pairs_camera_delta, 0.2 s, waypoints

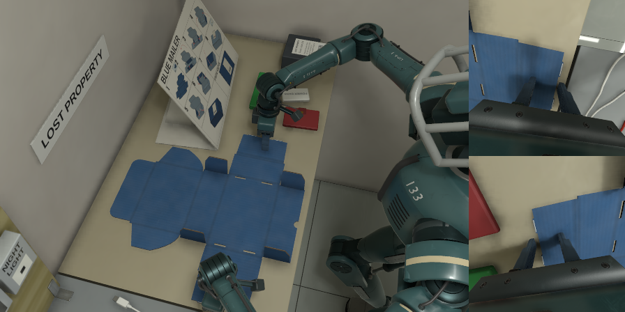R 97 -48 1450, 1 66 75, -19 74 -65, 45. L -29 343 1160, 3 52 85, -32 81 -49, 44. Base. Camera 1150, 0 -60 -80

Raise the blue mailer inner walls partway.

R: position x=-1 y=+4 z=-1 rotation rx=-0.1 ry=-0.1 rz=+0.1 grip=-1 | L: position x=+3 y=-8 z=+7 rotation rx=+0.1 ry=+0.2 rz=+0.0
